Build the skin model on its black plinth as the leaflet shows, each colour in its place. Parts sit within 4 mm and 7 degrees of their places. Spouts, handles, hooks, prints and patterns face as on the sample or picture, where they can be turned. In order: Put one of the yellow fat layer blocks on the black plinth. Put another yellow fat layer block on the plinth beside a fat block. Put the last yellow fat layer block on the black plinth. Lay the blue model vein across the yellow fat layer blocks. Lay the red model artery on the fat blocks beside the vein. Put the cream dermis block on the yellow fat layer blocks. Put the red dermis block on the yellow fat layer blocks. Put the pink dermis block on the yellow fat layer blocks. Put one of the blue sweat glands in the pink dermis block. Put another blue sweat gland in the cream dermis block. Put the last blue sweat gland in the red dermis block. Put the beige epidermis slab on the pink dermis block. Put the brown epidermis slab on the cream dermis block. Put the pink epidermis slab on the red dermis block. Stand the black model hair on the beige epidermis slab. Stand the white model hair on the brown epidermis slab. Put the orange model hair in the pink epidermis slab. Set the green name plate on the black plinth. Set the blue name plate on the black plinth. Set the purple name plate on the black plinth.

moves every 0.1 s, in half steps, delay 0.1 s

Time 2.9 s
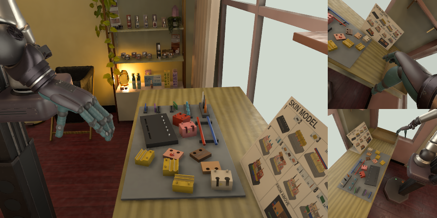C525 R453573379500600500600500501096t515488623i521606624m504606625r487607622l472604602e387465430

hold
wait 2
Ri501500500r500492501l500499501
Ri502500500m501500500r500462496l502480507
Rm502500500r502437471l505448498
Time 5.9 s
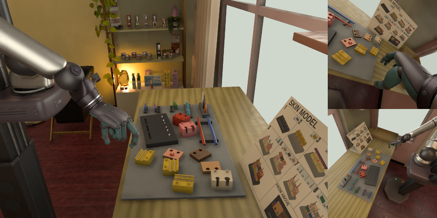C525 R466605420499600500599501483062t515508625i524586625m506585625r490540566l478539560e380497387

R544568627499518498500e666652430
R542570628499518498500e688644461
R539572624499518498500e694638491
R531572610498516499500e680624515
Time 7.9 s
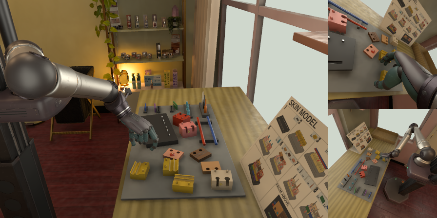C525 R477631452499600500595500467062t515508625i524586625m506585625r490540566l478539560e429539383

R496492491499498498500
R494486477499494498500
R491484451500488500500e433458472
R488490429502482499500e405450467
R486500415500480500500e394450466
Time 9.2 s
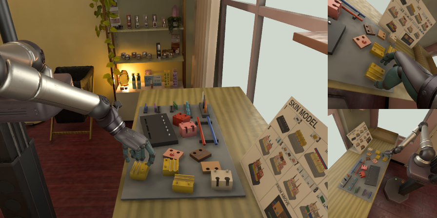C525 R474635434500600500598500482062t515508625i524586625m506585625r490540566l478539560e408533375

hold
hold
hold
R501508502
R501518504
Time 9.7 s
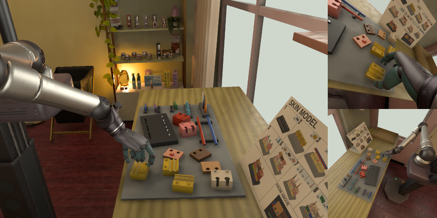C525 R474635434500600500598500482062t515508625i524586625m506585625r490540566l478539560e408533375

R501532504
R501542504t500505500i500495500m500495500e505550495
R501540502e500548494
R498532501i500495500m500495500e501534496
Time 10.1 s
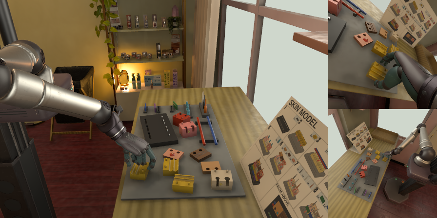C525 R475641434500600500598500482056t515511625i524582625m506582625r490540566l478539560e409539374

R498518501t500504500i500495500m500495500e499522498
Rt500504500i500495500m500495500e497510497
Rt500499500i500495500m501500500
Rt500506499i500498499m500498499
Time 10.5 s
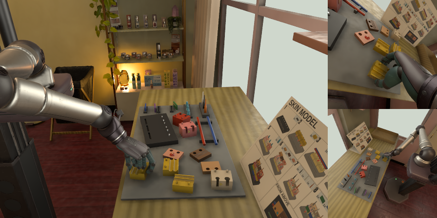C525 R475643434500600500598500482051t515512625i524578626m506578626r490540566l478539560e409542374

Rt501519497i499493499m500492498r500500497l500500498
Rt502530494i499488498m499487496l501500497
R498494501t503530493i498486498m500486496r500500497
R499488502t503531493i498484498m500484496r500500497l501501497
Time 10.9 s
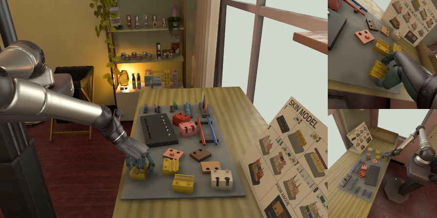C525 R475643434500600500598500482048t515515624i524578625m506578625r490540563l479539557e409542374

R503474510500498500500i499484497r500500497
R508462523502496499500t502530493r500500497l500500498
R516450545502492499500i499484497r500500497l500500498
R524442568499486498500
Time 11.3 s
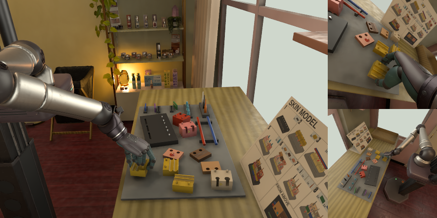C525 R476639437500600501599500484048t515515624i524577625m507577625r490540560l479540554e411537375

R533448595500482500500t503531492r500501497l500501498e581472535
R540458614500478500500e598490545
R544474627500476500500e611508554
R545486633500476500500r500501499l500501499e618516564
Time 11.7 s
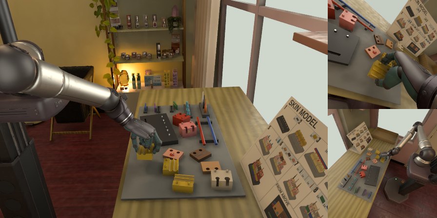C525 R482632453500600500600500494047t515515624i524577625m507577625r490541557l478541552e425534381

R546494635500476500500e619520574
R546496635500476500500e611522578
R545498633499476498500r499501499e605522584
R544498627499476498500e592522581
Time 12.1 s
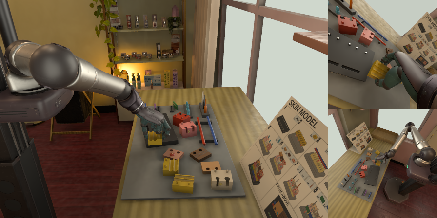C525 R489631474500600500600500507047t515515624i524577625m507577625r490542556l478542551e443537393

R538498612501480498500
R531500593502482499500
R519506565
R513514540500492500500
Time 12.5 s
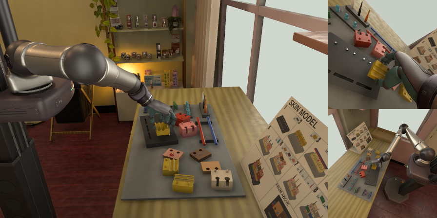C525 R495631490500600500598500518047t515515624i524577625m507577625r490542556l478542551e454540404

R506518521
R502518508
hold
hold
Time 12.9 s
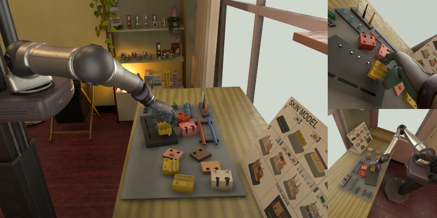C525 R496634492500600500598500519047t515515624i524577625m507577625r490542556l478542551e456542407

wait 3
R498500501
R499502502501500502500
R499506502
R501510502e503510503
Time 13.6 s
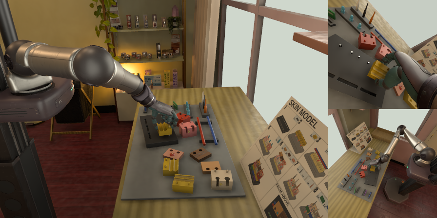C525 R496635492500600500598500519047t515515624i524577625m507577625r490542556l478542551e456542407

R498512501e502512501
R498512501e501516502
R498512501e502514501
R498512501e504516501
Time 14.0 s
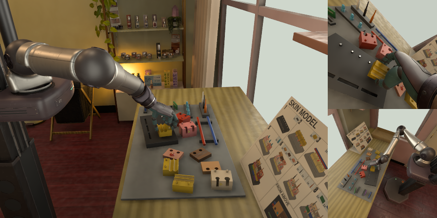C525 R496637492499600500598501519047t515515624i524577625m507577625r490542556l478542551e457544407

R498510501
R498512501
R498510501
hold
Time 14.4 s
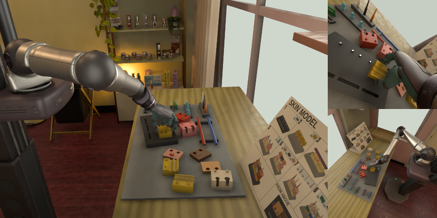C525 R496638493499600500598500519047t515515624i524577625m507577625r490542556l478542551e457545407

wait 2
R498506499t502516498i499493499m499492499
R498502499t500501500i500500501m500500501
Rt500498500i500502500m500502500
R498498499t500496500i500504500m500504500
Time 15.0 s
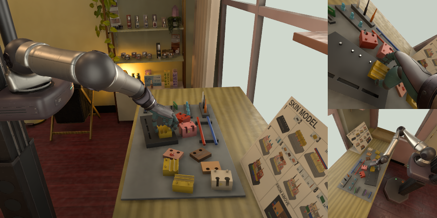C525 R496638493499600500598501519050t515513624i524578626m506578626r490542556l478542551e457545407

R498488501t500493500i500508500m500508500r500499502l500500501
R498476499i500507500m500507500r501497503l500498504
R499462488500496500500t500497500i500504500m500504500r500498506l500499503
R503454472500488500500t500501500r500499504l501498505e474450472
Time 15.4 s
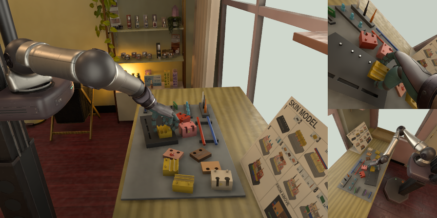C525 R496637493499600500598501519064t515506624i524585626m507586625r490540559l478540554e457544407

R509456446500476500500r500500503l501499504e455438454
R515468422500466500500t500501500r500500502l501499504e439428441
R517482400500456500500r500500502e431418443
R520492387500450500500r500500502e436406461
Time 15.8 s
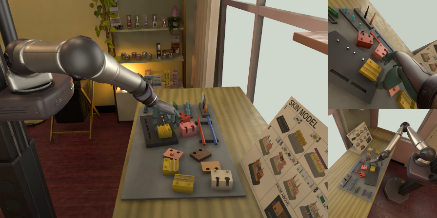C525 R498631482499600500594501535063t515508624i524586626m506586625r490540563l479539559e449532399

R521496383500448500500r500500502
R523498382502448499500r500500502
R523498382501448498500
R527494381503448497500
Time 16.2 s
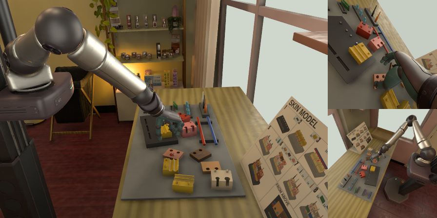C525 R501631466498600499582502557063t515508624i524586626m506586625r490540565l479539559e443519398

R527490381501448498500
R525488382502448499500
R521492381500448500500
R518496379501446502500
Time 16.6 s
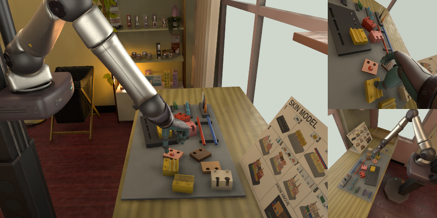C525 R507630445501600500560500580063t515508624i524586626m506586625r490540566l479539559e447503413

R516498380501446502500
R517500384501448502500
R517502390501450502500
R515506401500456500500
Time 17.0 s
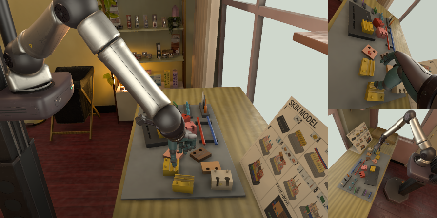C525 R510630427500600501535499594063t515508624i524586626m506586625r490540566l479539559e450510412

R511516425500466500500
R508526450500478500500
R502528475
R499524488
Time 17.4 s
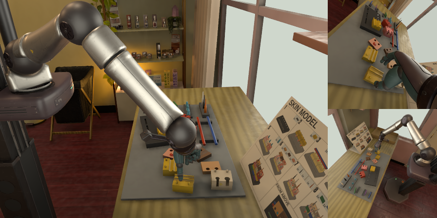C525 R512633417500600501520499598063t515508624i524586626m506586625r490540566l479539559e452518409

R497514497
hold
hold
R499500502
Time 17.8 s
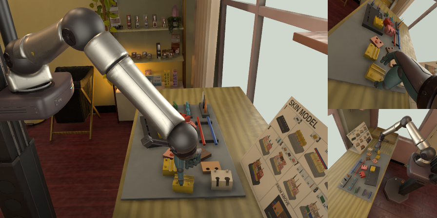C525 R512635416500600501520499598063t515508624i524586626m506586625r490540566l479539559e453520408

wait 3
R498508501498498501500
R498518501
R501532502
R499542502t500506500i500495500m500495500e513534503
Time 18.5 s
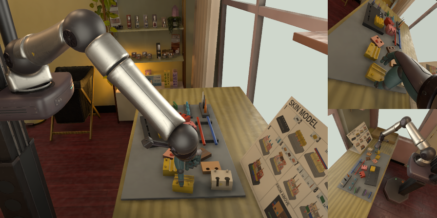C525 R512638416499600500519500598063t515508624i524586626m506586625r490540566l479539559e454522409

R498540501e513534503
R498532501i500495500m500495500
R498518501499498498500t500504500i500495500m500495500
R499508502t500504500i500495500m500495500
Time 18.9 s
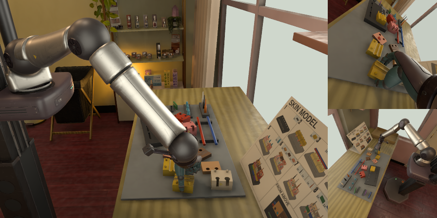C525 R512643416500600500519500598052t515513624i524580626m506580625r490540566l479539559e455526409

Rt500499500i500498500m500498500
Rt501511499i499496499m500496499r500500499
Rt502523496i499491498m500491497r500500497l500500498
R498498501t502532493i498486498m499487496l501500497
R498494501r500500497
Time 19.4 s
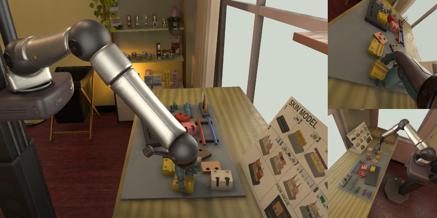C525 R512644416500600500518500598048t515515624i524578625m507578625r490540564l479539558e455527409

R498486501t502531492i499484497m499485496r500500497l501501497
R497472505500498500500t502531493
R495456514500494500500r500500497l500500498
R492438531500482500500r500501497l500500498
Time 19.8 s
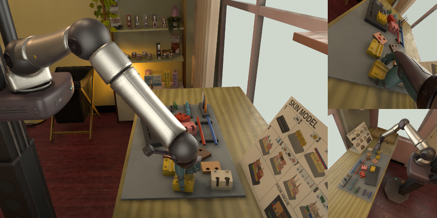C525 R512642416500600500518500598048t515515624i524578625m506578625r490540561l479540555e455524409

R488424551500470500500
R485424568500460500500t503531492r500501498l500501498
R481432579500454500500
R479450586501450502500
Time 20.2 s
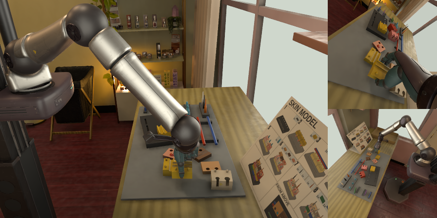C525 R510631424500600500502500600048t515515624i524577625m506578625r490541558l479540553e455515414

R480468588501448502500r500501499l500501499
R480484588500446500500
R480492588500446500500
R478496589500446500500m500485496r499501499e526496559
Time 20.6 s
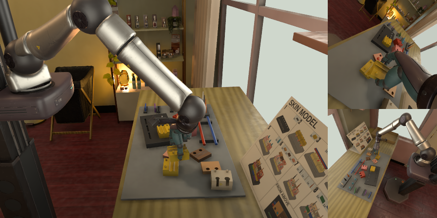C525 R507626438500600500474500597047t515515624i524578625m506578625r490542557l478541551e457512422

R478496589500448500500
R480498588501448502500
R479498586501448502500
R480500588501448502500
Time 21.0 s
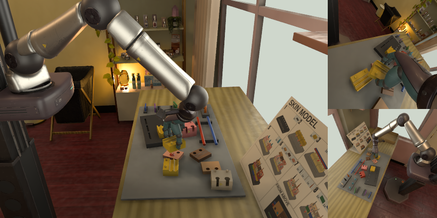C525 R504626452500600500447500585047t515515624i524578625m507578625r490542556l478542551e461511431

R480498588500448500500
R480498588500446500500
R479498586500446500500
R479498586500446500500
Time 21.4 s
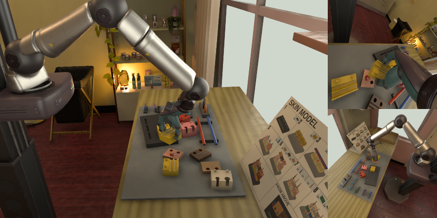C525 R502626464500600500428500569047t515515624i524577625m507578625r490542556l478542551e464512438

R480498588500448500500
R480498588500448500500
R480498588500448500500
R477498587500448500500e508508577
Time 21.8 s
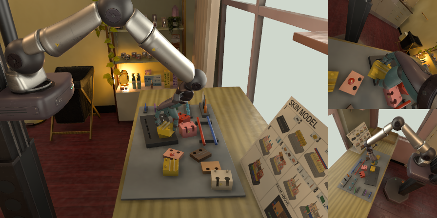C525 R499626479500600499409500542047t515515624i524577625m507578625r490542556l478542551e466513452

R477498587500446500500e507512581
R479498586500446500500e505514581
R479500586500448500500e502518580
R479500586500448500500e500518579
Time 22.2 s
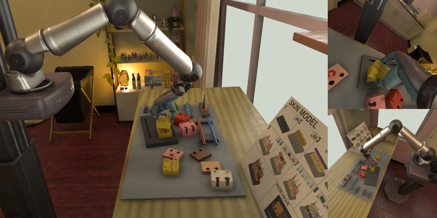C525 R496626493500600500401500514047t515515624i524577625m507578625r490542556l478542551e467515464

R480502582500450500500e497520577
R481512571500456500500
R486526555500466500500
R490538534500478500500
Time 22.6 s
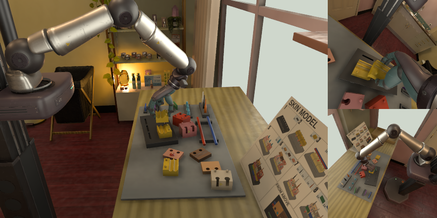C525 R493627506500600499401500488047t515515624i524577625m507578625r490542556l478542551e467518475

R494544518
R497538505
R496528501502498499500
hold
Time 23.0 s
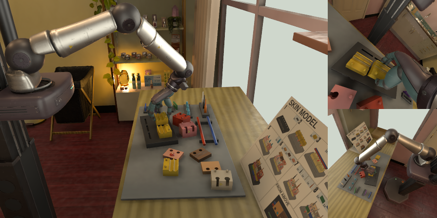C525 R492633509500600499402500481047t515515624i524577625m507578625r490542556l478541551e468523478

hold
R498502499
hold
hold
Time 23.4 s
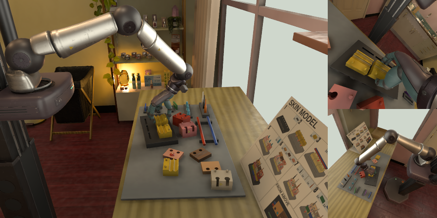C525 R492635509500600500402500481047t515515624i524577625m507578625r490542556l478542551e468524478

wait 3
R499498496
hold
hold
R498498494
R500500492498500501500
R501502489
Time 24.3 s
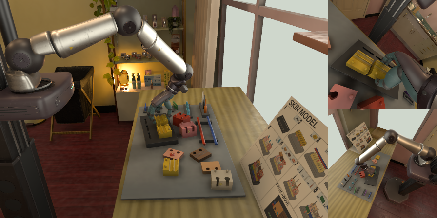C525 R492635509500600500402500481047t515515624i524577625m507578625r490542556l478542551e468524478

R500506492
R499510496
R499512496
R498512499t504531492r500501499
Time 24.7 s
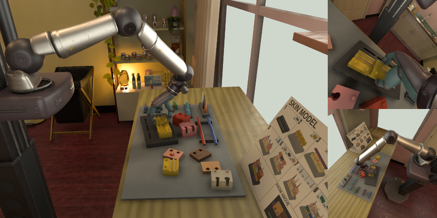C525 R493636508500600499402499481047t515515624i524577625m507578625r490542556l478542551e468526478

R498512499
R498512499
R499512496
R499510496500502500500
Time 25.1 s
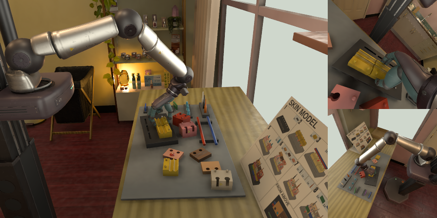C525 R492638508500600499402499481047t515515624i524578625m507578625r490543556l478542551e469527478

hold
hold
hold
Rt502516498i499492499m500492499
R499502496t501500500i500499500m500499500
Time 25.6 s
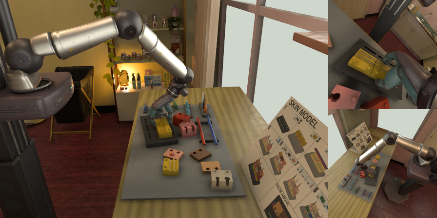C525 R493639508500600499402499481048t515515624i524578625m507578625r490543556l478542551e469527478

R499500496t500498500i500502500m500502500
R499498496t500496500i500504500m500504500
R498488499t500492500i500508500m500508500r500499502l500499502
R497478497i500508500m500508500r500497503l500499504
R497462490t500497500i500503500m500503500r500498506l500499503
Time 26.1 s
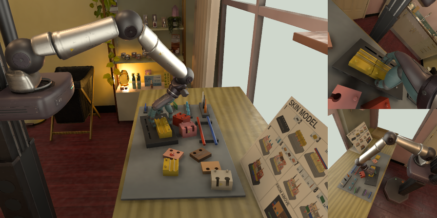C525 R493638508499600499402499481061t515509624i524585625m507585625r490542557l478541552e469526478

R500450477500502500500r500499504l501499505
R505448455500504500500
R507456430500508500500r500500502l501499504
R511470400500510500500r500500502
